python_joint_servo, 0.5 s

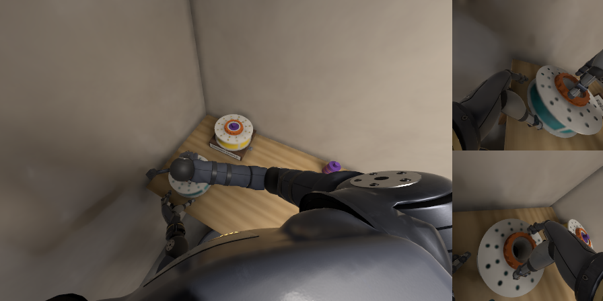R joints 28 7 -65 102 -5 -97 71, 446 34 104, -3 1 -100, 99 -14 -3, 96, tips 15 -11 123, 24 106 124, 6 107 125, -10 41 59, -22 41 53. L joints -33 10 -27 109 -67 -33 145, 360 103 35, 65 -53 -54, -60 -80 7, 96, tips 15 12 123, 23 -105 125, 6 -106 125, -10 -40 66, -21 -39 59. Torso joints 877. Base. Head -20 57. Camera 115 -23 715, 51 -19 -84, -34 -94 0
right.servo_j([0.496, 0.127, -1.129, 1.777, -0.088, -1.685, 1.248])
right.gripper.move(0.096)
right.move_thumb(0.015, -0.011, 0.123)
right.move_index(0.024, 0.106, 0.124)
right.move_middle(0.006, 0.107, 0.125)
right.move_ring(-0.010, 0.041, 0.059)
right.move_little(-0.022, 0.041, 0.053)
left.servo_j([-0.571, 0.171, -0.465, 1.897, -1.173, -0.584, 2.526])
left.gripper.move(0.096)
left.move_thumb(0.015, 0.012, 0.123)
left.move_index(0.023, -0.105, 0.125)
left.move_middle(0.006, -0.106, 0.125)
left.move_ring(-0.010, -0.040, 0.066)
left.move_little(-0.021, -0.039, 0.059)
torso.move(0.877)
base.move(0.000, 0.000, 0.000)
head.move(-0.351, 1.002)

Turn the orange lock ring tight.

right.servo_j([0.703, 0.422, -1.245, 1.820, 0.556, -1.061, 0.425])
right.move_thumb(0.015, -0.012, 0.123)
right.move_middle(0.006, 0.106, 0.125)
right.move_ring(-0.010, 0.040, 0.065)
right.move_little(-0.022, 0.040, 0.058)
left.servo_j([-0.570, 0.171, -0.464, 1.895, -1.173, -0.584, 2.527])
left.move_thumb(0.015, 0.013, 0.123)
left.move_index(0.024, -0.107, 0.124)
